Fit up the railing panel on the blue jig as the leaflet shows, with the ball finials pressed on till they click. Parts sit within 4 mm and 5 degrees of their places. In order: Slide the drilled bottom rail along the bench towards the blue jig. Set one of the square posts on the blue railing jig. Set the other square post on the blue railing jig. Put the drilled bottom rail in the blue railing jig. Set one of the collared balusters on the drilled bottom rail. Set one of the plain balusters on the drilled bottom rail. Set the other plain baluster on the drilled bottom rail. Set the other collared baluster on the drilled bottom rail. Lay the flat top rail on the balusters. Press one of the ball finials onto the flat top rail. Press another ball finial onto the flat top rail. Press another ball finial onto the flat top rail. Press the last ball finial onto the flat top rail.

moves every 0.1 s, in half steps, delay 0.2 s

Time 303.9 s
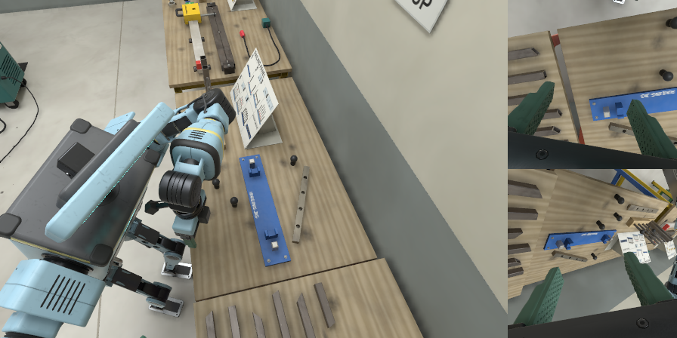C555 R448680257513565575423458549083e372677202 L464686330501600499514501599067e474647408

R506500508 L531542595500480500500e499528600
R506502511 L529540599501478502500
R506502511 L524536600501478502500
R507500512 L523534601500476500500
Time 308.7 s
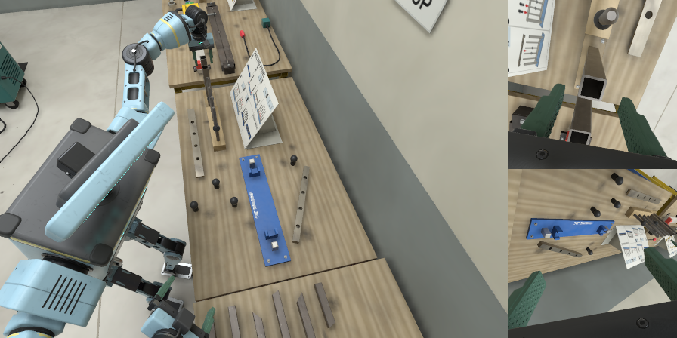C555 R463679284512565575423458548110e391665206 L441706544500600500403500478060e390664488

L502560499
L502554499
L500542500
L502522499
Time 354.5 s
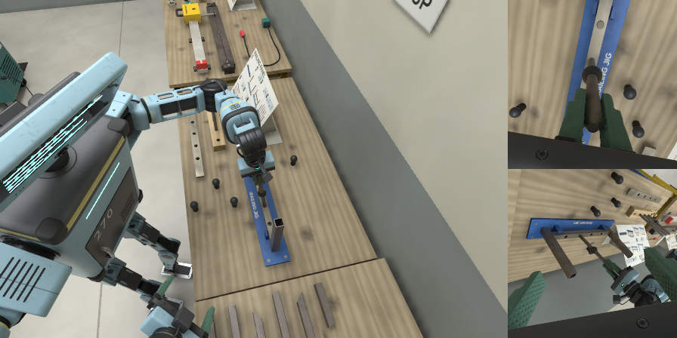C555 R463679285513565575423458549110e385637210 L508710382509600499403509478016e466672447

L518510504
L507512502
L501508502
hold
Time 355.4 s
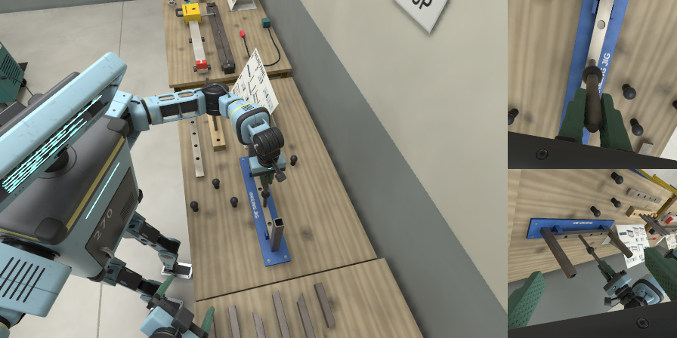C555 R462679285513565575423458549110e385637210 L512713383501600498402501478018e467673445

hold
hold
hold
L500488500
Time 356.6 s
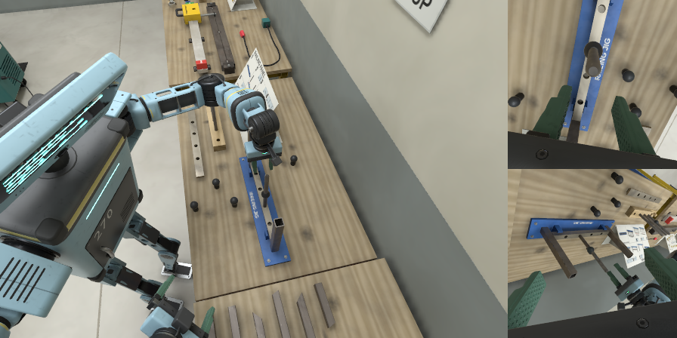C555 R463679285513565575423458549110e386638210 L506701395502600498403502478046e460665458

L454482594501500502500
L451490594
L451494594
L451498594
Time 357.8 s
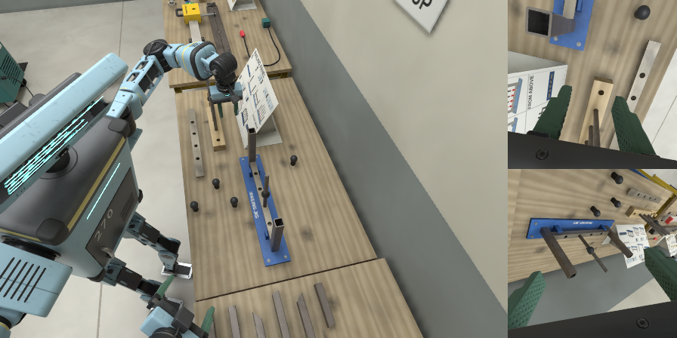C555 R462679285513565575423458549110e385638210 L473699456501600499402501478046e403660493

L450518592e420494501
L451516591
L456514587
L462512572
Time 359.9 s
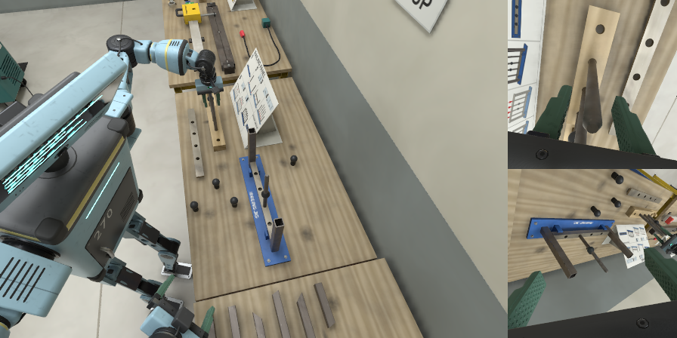C555 R462679285513565575423459549110e385637210 L453722491501600500402500478046e377658492

L500500500500500500460
L500500500500500500460
hold
hold
hold
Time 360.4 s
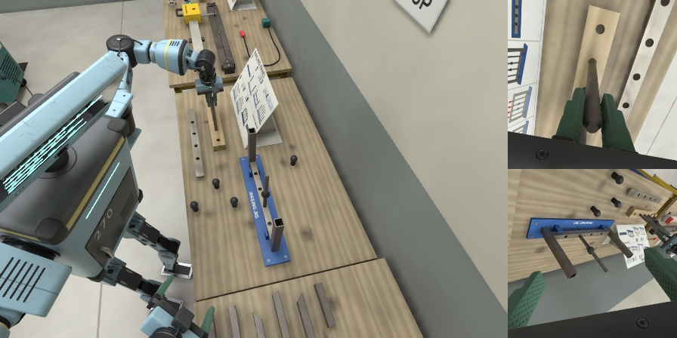C555 R462679285513565575423459549110e385637210 L453722491501600500402500478016e377658492

L500496500
L500478500
L502456496
L505452484
L511458466e507508502
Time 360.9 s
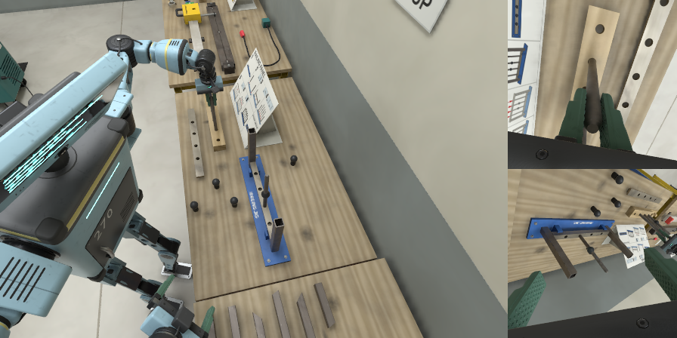C555 R463679285513565575423459549110e385637210 L454719491500600500402500478016e377657492

L523466434498500497500
L528470412499500496500
L530472398502500496500
L529476394502500496500
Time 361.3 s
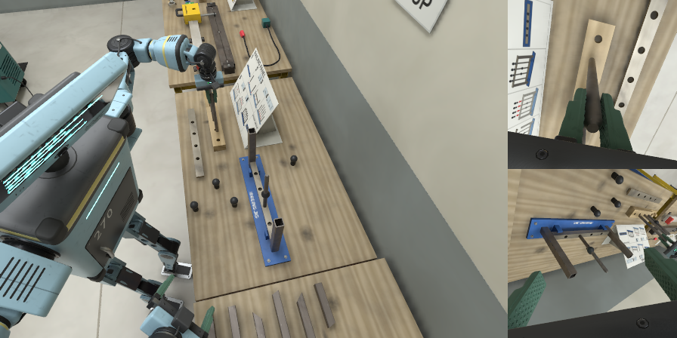C555 R462679285513565575423459549110e385637210 L457711481502600499402502478016e382658493

L528478395499500496500
L526480394499500496500
L527482391501500494500
L527486391501500494500
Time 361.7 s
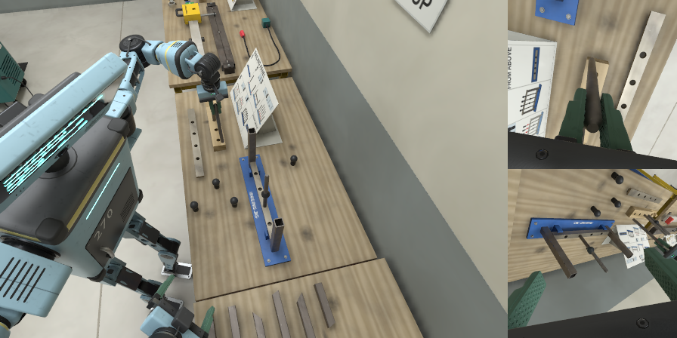C555 R462679285513565575423459549110e385637210 L464706458505600501403505478016e396659493

L527486391501500494500
L526488394501500494500
L528490392501500494500
L528494392501500494500e614508447
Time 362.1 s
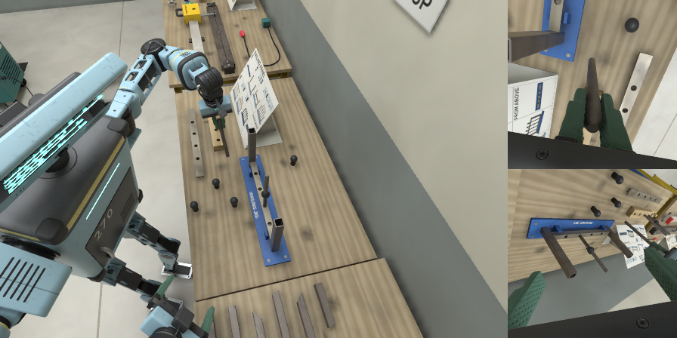C555 R462679285513565575423459549110e385637210 L470703434509600502403509478016e419662489

L532496391501500494500
L534496393499500493500
L535500395501500494500
L539500397501502494500
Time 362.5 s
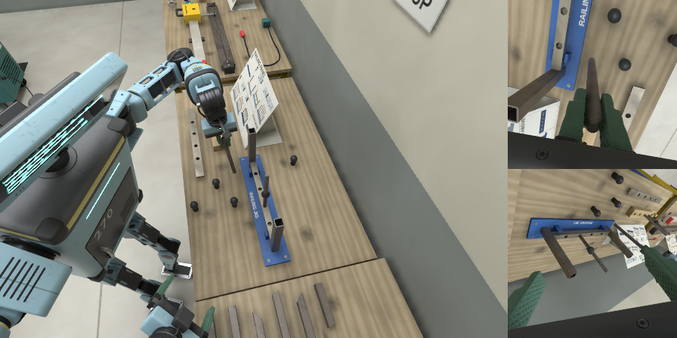C555 R462679285513565575423459549110e385637210 L477702410513599503403514478016e443664476

L544500397499502493500
L550502398501500492500
L555504402e562496407
L559502406501500494500
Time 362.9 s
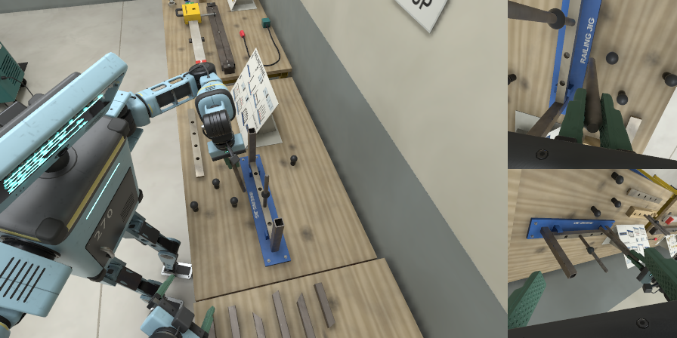C555 R463679285513565575423459549110e385637210 L486702387518598503404518479016e461666455

L565502414
L564502423
L553502444
L539502465
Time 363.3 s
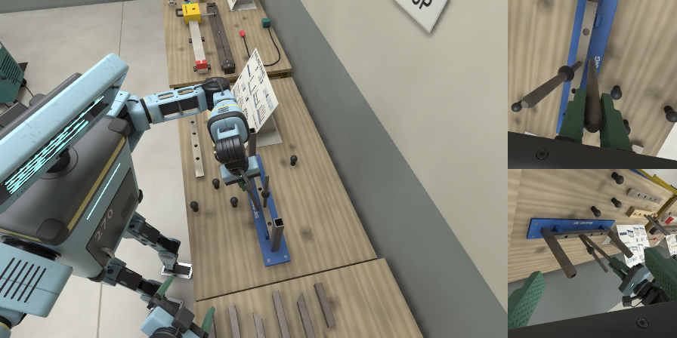C555 R463679285513565575423459549110e385638210 L501704365520598504405521478016e471666436

L522500486
L506498498500500497500
hold
hold
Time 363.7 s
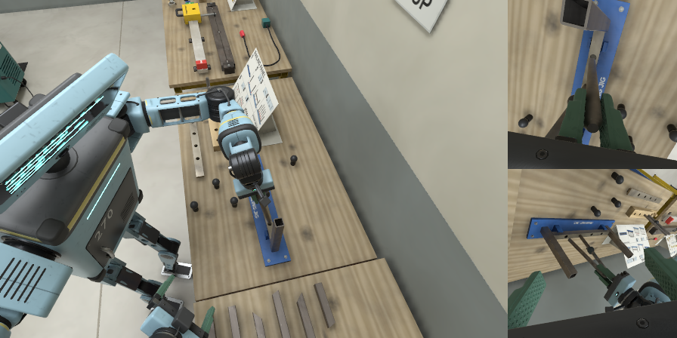C555 R463679285513565575423459549110e385638210 L506704360521598504405521478016e473665430

hold
hold
L501498502
hold
hold
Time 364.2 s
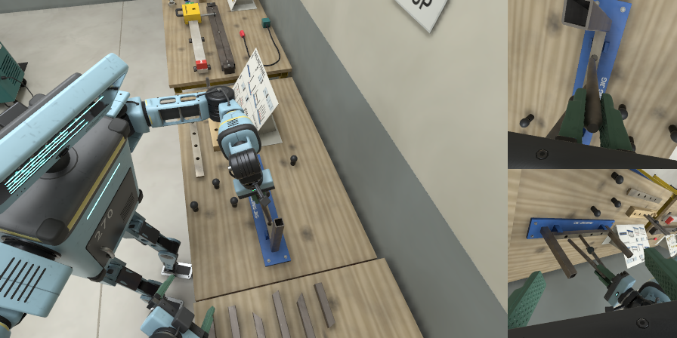C555 R463679285513565575423459549110e385638210 L506704361521598504405522479016e472665430

hold
L500510500497500500500
L502520499
L502520499
L499512498499500498500
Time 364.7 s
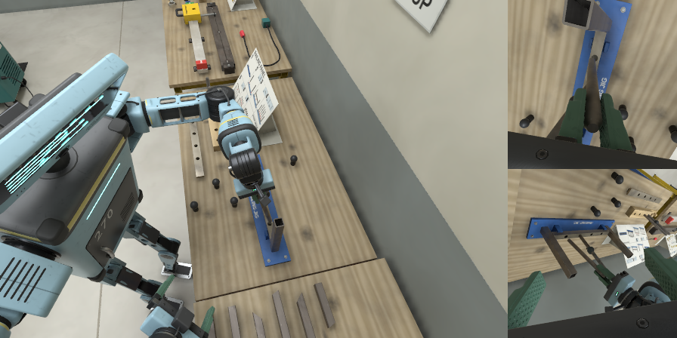C555 R462679285513565575423459549110e385638210 L506706361521598503405521478016e472667431

L497508500
L498506501500500500500
L508502501498500507500
L518500504497500512500
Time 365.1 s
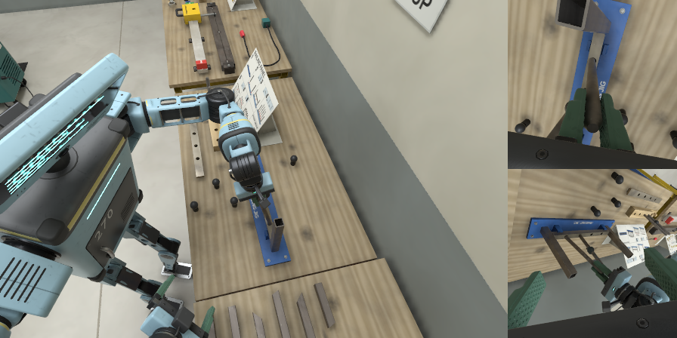C555 R462679285513565575423459549110e385638210 L506709361522598502405522478016e472668431

L528498506496500518500
L532500505496502521500
L532504505496502518500
L528508506497500515500
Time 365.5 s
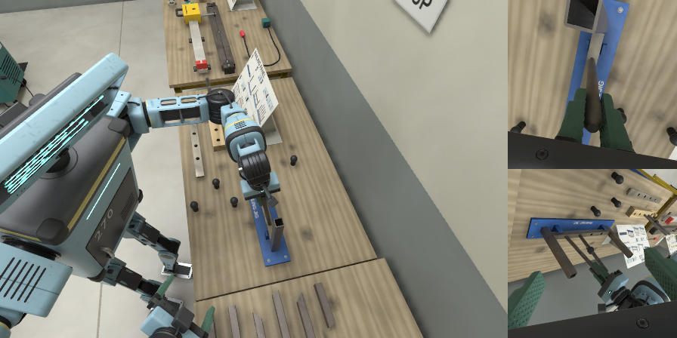C555 R463679285513565575423459549110e385638210 L511710362511599500403510478016e473669429

L518510504
L506512501
L500508500
hold
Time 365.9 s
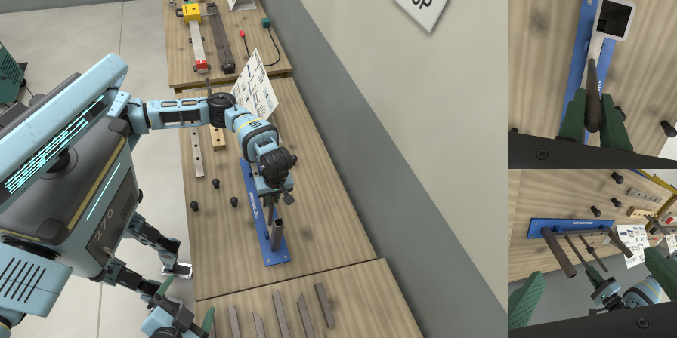C555 R463679285513565575423459549110e385638210 L516712363501600498402500478016e473670426

hold
L500502500500500500530
hold
hold
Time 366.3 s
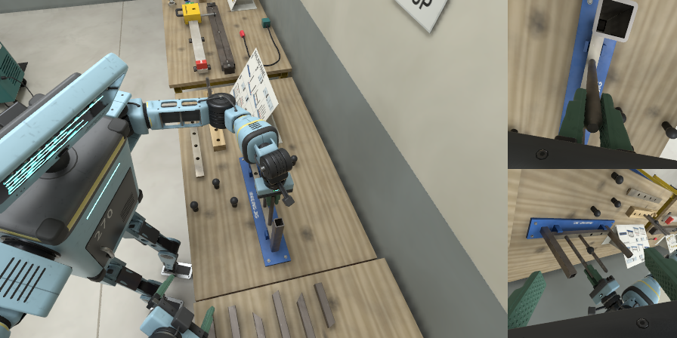C555 R462679285513565575423459549110e385638210 L516713363501600498402501478016e473670427

L500500500
L500496500
L500480500
L500462503
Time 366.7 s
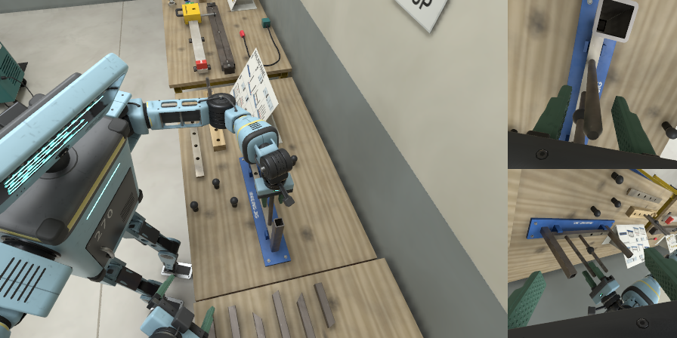C555 R462679285513565575423459549110e385638210 L516713363501600498402501478046e473670427

L498454517
L493454536
L486458564
L481460586e476472577
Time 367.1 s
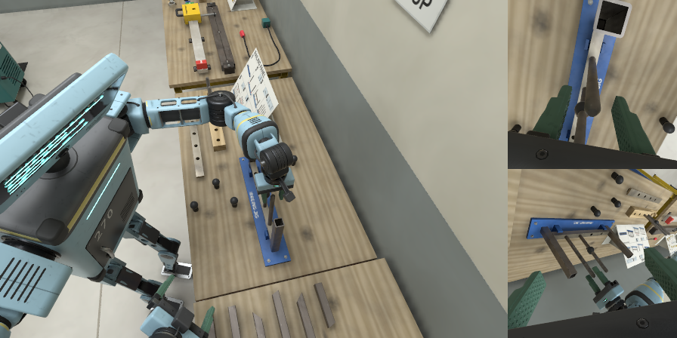C555 R462679285513565575423459549110e385638210 L515704366501600498402501478046e473666430

L475468598e466468590
L470476602e460478589
L468488603501500502500
L468490603
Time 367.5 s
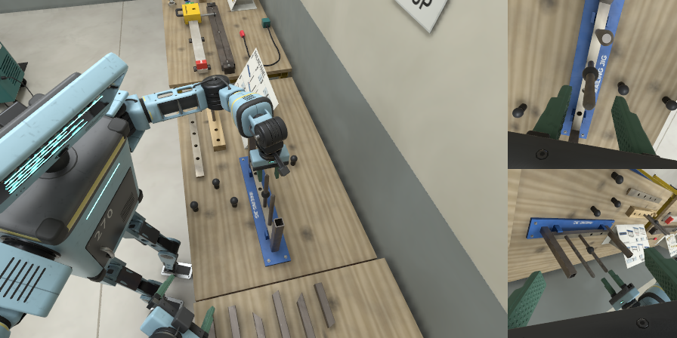C555 R462679285513565575423459549110e385638210 L510697387502600498402501478046e466661448

L466496603
L463502602501500502500
L462504601
L462506601
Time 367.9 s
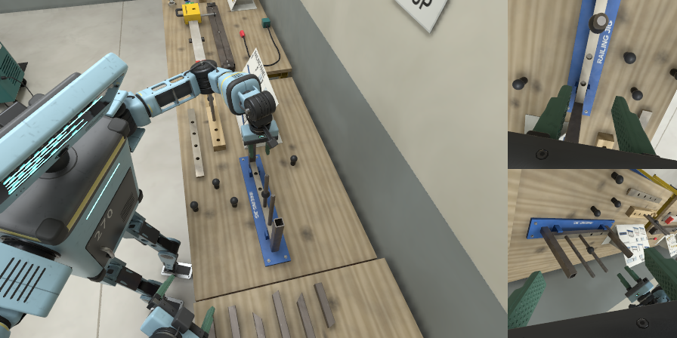C555 R462679285513565575423459549110e385638210 L503696407502600498402501478046e453662466

L460510599
L460510599
L460512599
L458514596
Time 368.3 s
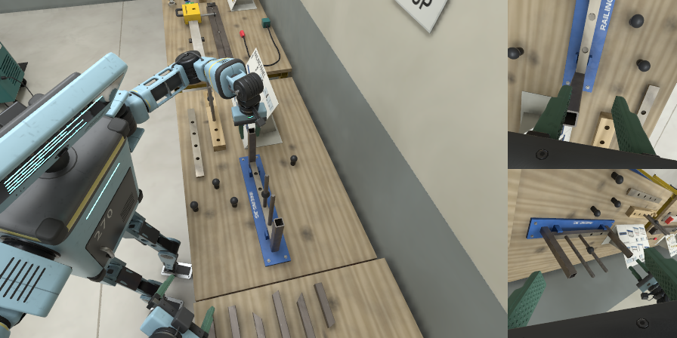C555 R462679285513565575423459549110e385638210 L493698431501600498402501478046e436663481

L456514597
L455514596
L454514597
L451514596
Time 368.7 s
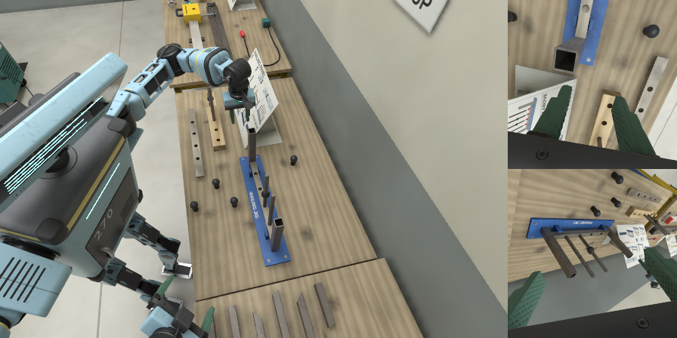C555 R462679285513565575423459549110e385638210 L485701450501600499402501478046e417662490

L451512594
L449512595
L448512593e424498506
L447510592e428500502
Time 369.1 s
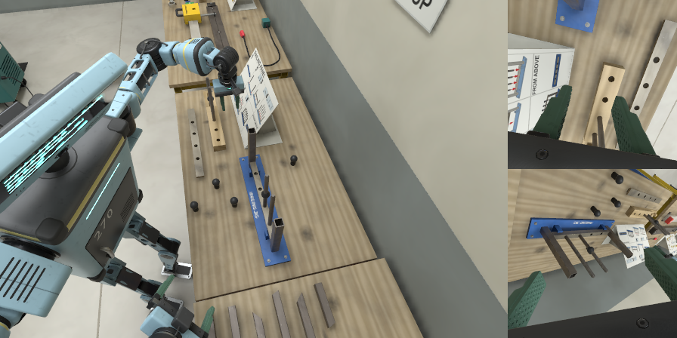C555 R462679285513565575423459549110e385638210 L472704474501600499402501478046e398660493

L445508593e436498499
L444506591e439496497
L443502587503500500500e445496494
L447500579e455496494
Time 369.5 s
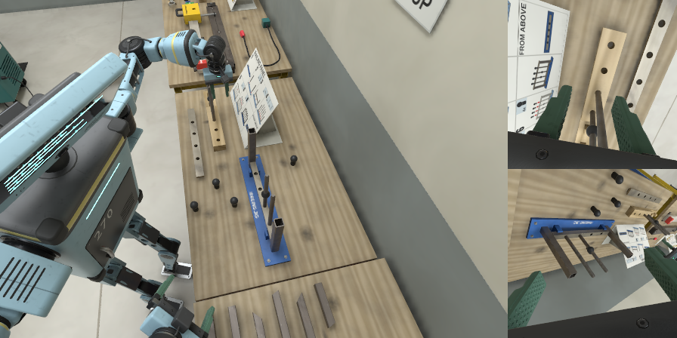C555 R462679285513565575423459549110e385638210 L462705492501600499402500478046e384659493

L458498560
L471498540
L485500519
hold
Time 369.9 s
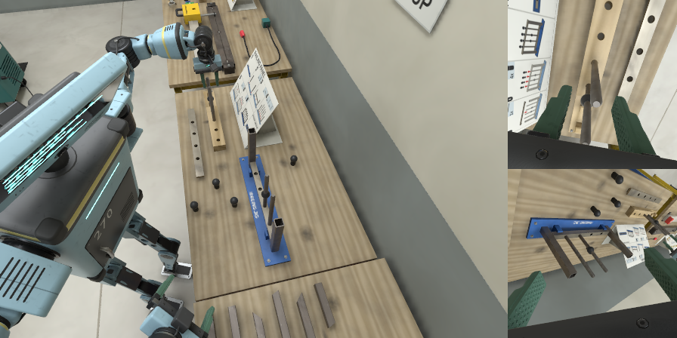C555 R462679285513565575423459549110e385637210 L450705507501600499402501479046e376659492

hold
hold
hold
L500520500
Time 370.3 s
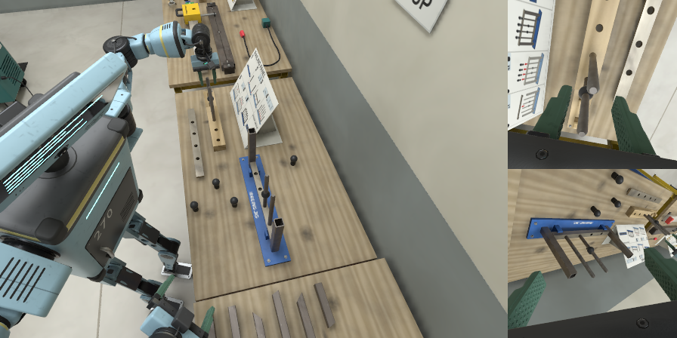C555 R462679285513565575423459549110e385637210 L450705508501600500402501478046e375659492

L500542500
L499556498
L499560498e497510500
L500552500e500512500
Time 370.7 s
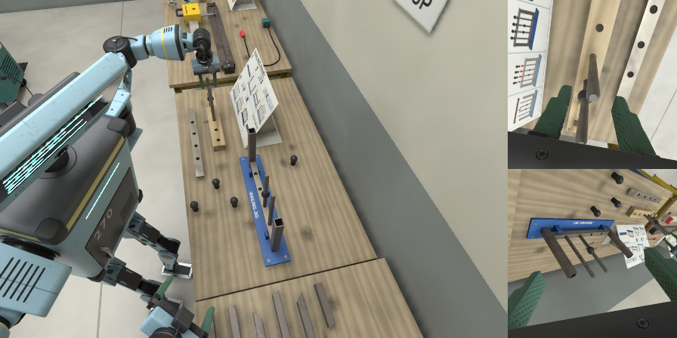C555 R462679285513565575423459549110e385637210 L450713508500600500402500478046e375659492

L502540499
L500522500
hold
hold
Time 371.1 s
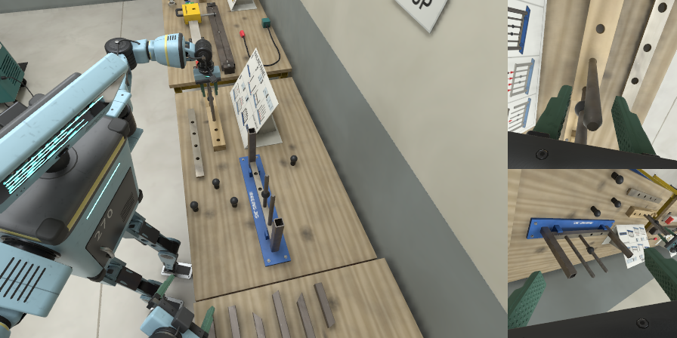C555 R462679285513565575423459549110e385638210 L450722508501600500402500478046e375660492

R500500500
L500500500500500500460
L500500500500500500460
L500500500500500500460
L500500500500500500468
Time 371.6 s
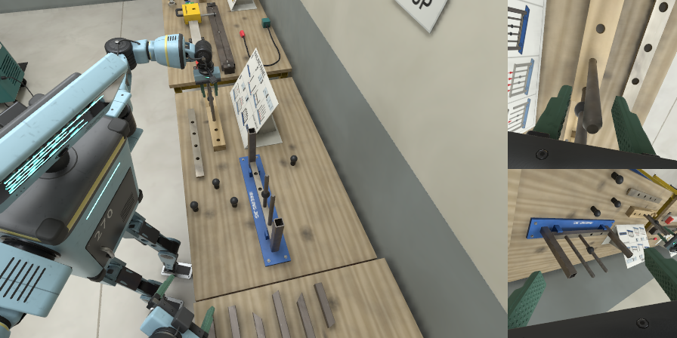C555 R462679285513565575423459549110e385638210 L450722508501600500402501478025e375660492

hold
hold
L500496500
L500478500
L503458498
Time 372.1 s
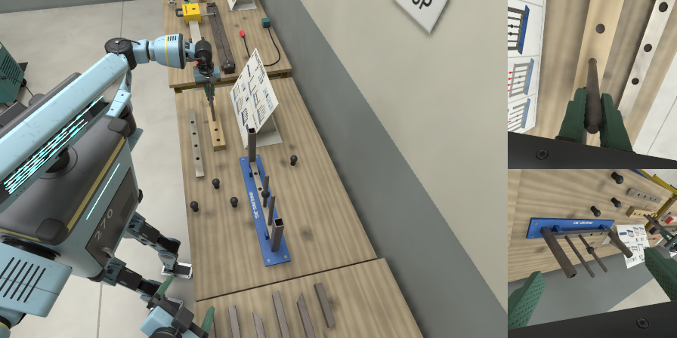C555 R463679285513565575423459549110e385638210 L450722508500600500402500478016e375660492

L510454487
L523460474
L544468449499500496500e526506505
L556474426499500493500e535510506
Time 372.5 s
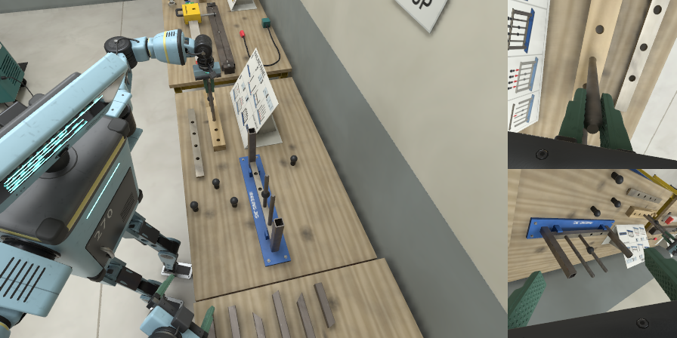C555 R462679285513565575423459549110e385638210 L452714505500600500402500478016e377659492

L555476412501500494500
L549474404501500494500
L538476399499500493500
L529476397501500492500
